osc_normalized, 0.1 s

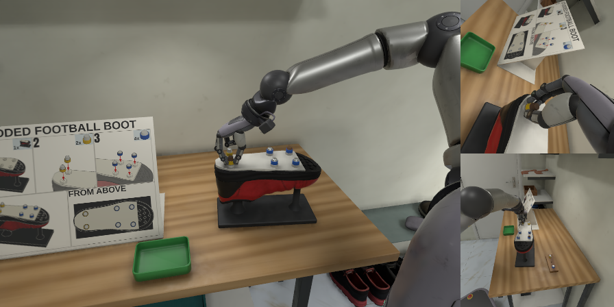R 523 -106 184, -1 -1 -100, 88 48 -1, 9, tips 12 28 104, 20 48 105, 5 52 106, -8 35 47. Base. Camera 101 304 510, 64 -61 -47, -70 -72 0

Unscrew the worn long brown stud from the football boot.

[-0.001, -0.002, 0.001, -0.003, 0.002, 0.292, 1.00, 0.000, 0.000, 0.000, 0.000, 0.000, 0.000, 0.000, 0.000, 0.000, 0.000, 0.000, 0.000, 0.000, 0.000, 0.000]
